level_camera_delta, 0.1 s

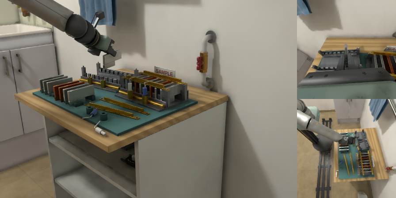R -149 246 1231, 42 55 72, 83 8 -55, 9. Base. Camera 400, -1 34 94, 100 2 0

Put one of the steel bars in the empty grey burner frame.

R534519514494507496491 B500500500
